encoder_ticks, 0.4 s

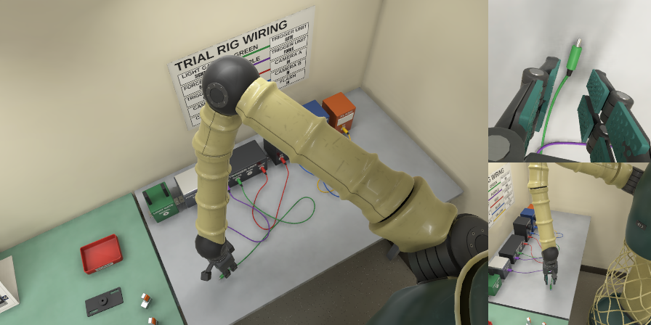R joints 112 17 17 116 88 26 -160, 580 -201 58, -4 -7 -100, 90 -44 0, 32. Torso joints 829. Base. Camera 300 115 1264, 25 -49 -83, -93 -35 -7
3327,2238,2238,3366,3046,2342,229,32,829,0,0,2048

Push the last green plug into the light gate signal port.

3322,2237,2237,3364,3034,2337,230,32,829,0,0,2048
